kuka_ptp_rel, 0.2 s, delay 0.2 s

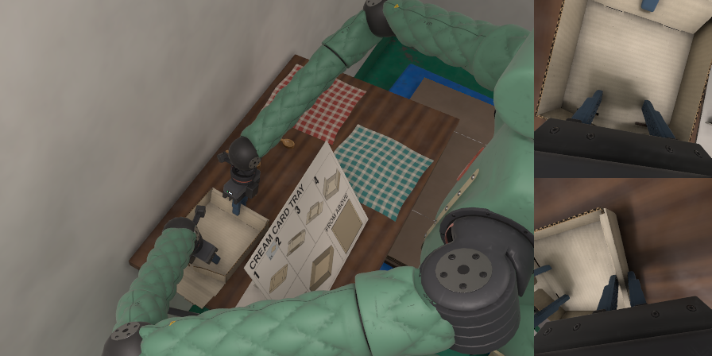R joints 66 35 -107 94 69 -51 72, 697 -88 32, 2 20 -98, -9 -98 -20, 18. L joints 69 33 -113 89 83 -39 -36, 711 76 17, -1 -34 -94, -100 5 -1, 70. Torso joints 936. Base. Camera 136 738 1534, 29 -51 -81, -87 -49 -1

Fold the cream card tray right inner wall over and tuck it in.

R: PTP_REL {A1 0.53, A2 -1.34, A3 -0.81, A4 -0.67, A5 -0.69, A6 -2.90, A7 1.35}
R: GRIP(29.9)
L: GRIP(69.7)
